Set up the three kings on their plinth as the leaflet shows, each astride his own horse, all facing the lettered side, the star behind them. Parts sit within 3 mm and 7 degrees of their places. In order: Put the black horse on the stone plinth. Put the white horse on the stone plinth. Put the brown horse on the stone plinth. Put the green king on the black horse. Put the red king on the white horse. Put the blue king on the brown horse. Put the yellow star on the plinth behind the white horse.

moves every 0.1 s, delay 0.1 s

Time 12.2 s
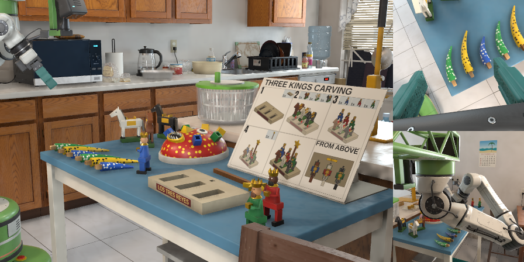C511 R382542650555581522536500407094e296554618

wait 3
Re499501504
Re498501507
Re497501509
R500501500e496501510
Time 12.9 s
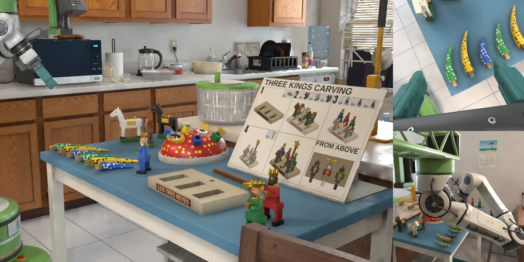C511 R382542650555581522536500407094e295554619

Re496500511
Re496500513
Re496500515
Re496499517
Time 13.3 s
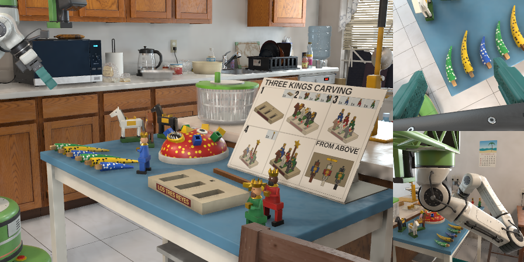C511 R382542650555581522536501407094e294554624

Re495499519
Re495498520
Re495498521
Re495497521
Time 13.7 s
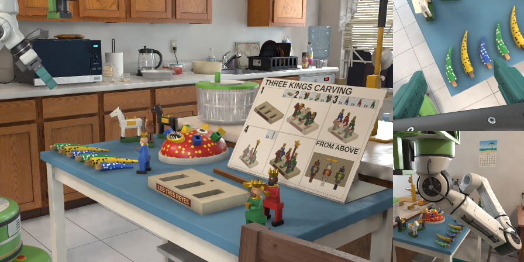C511 R382542650555580522536500407094e292554632

Re496496521
Re496495521
Re496494521
Re496493521
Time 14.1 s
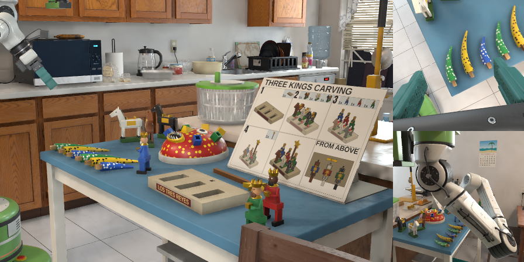C511 R382542650555581522536500407094e290552641

Re496492521
Re496490521
Re496491518
R499499500e497492514
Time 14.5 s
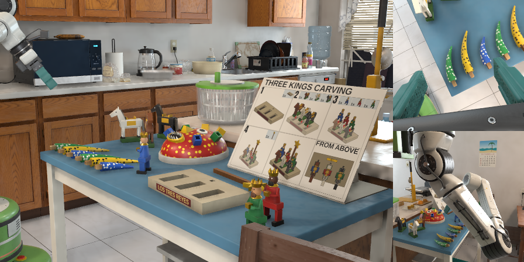C511 R382542650555581522536500407094e289549651

Re497493510
Re498493507
R500499500
Re499496503
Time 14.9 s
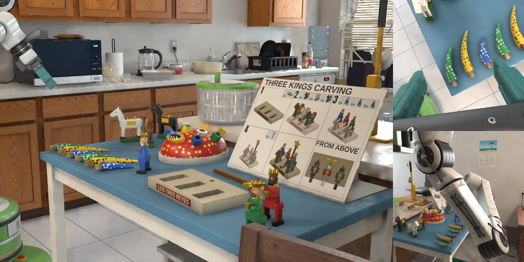C511 R382542650555581522536500407094e287546656

hold
hold
hold
hold
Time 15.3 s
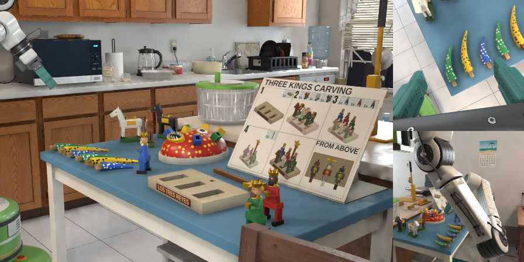C511 R382542650555581522536500407094e287545657

R507501508499496502460e503492483
R515503516498491505460e510484465
R521506523496486508460e523479452
R524507527494483510500e535473444
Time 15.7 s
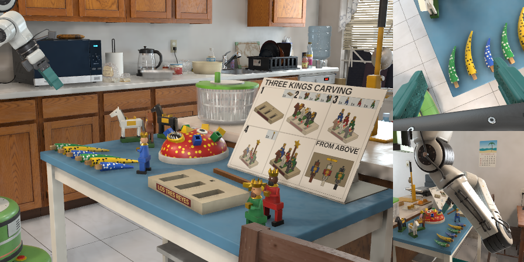C511 R386543654549584525544501410093e289542650

R524507529492481510460e548473447
R523507528491479510468e557470452
R522507528491479510500e563466457
R521507526490478510500e567460463
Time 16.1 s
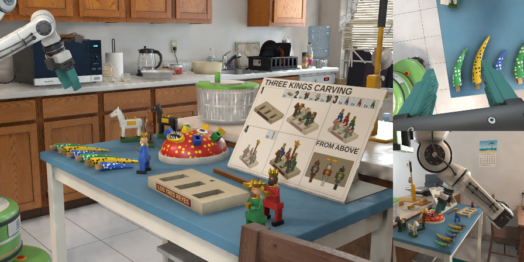C511 R396547666527593525568500427057e308530627

R520506525489478509500e570460473
R519506524488478508500e570465485
R519506523487478506500e570464493
R519505522487478505500e569464501
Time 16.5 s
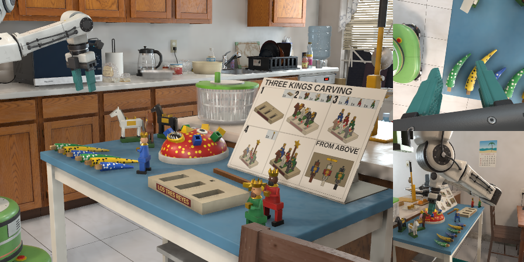C511 R405550677507599514588500452048e337514615

R520504521487478505500e567466509
R520505521486478504500e565464516
R520505521486478502500e560467522
R520504520486478501500e554475528
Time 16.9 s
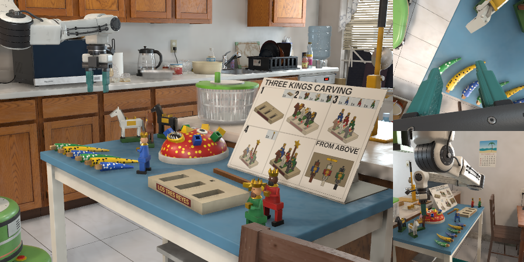C511 R414552686499600495599500483048e367498618

R521504520485478500500e550479532
R522504521485478499500e549472536
R523504522486478498500e544473538
R524504522486478496500e538479540
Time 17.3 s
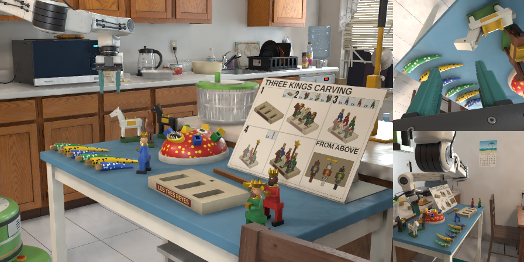C511 R423554694504596473599500516048e389487631

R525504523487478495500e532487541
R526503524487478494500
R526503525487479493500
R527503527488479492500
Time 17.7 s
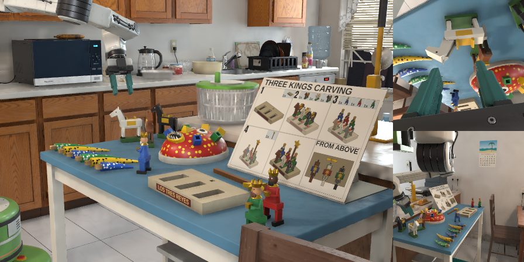C511 R434556704522589459588500547048e404480649

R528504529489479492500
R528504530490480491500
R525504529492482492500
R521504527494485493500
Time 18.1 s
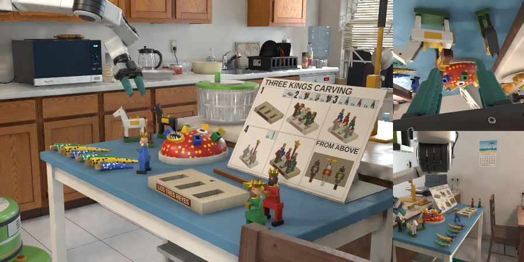C511 R446558716545577455571500571048e412477666

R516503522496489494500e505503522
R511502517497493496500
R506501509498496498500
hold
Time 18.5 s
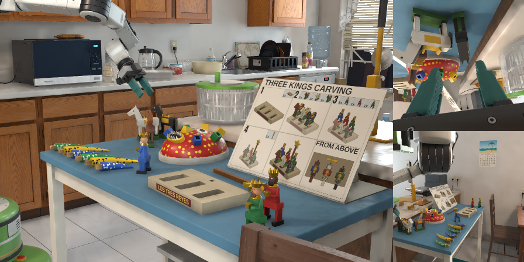C511 R452559725556571458560500580048e415477676

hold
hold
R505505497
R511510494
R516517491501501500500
